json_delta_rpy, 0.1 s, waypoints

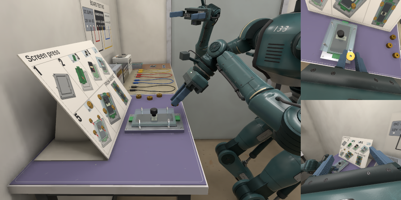R 438 -96 343, 76 65 -7, 65 -75 13, 110. L 490 163 66, 66 0 -75, 0 -100 -1, 25. Base. Camera 543 748 304, 5 -93 -37, -100 -4 -4

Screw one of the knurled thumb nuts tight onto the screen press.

{"left": {"position": {"x": 24.2, "y": 1.0, "z": -2.4}, "grip": 0.17}, "base": {"forward": -0.1, "left": 0.1, "turn_left": 0.0}}
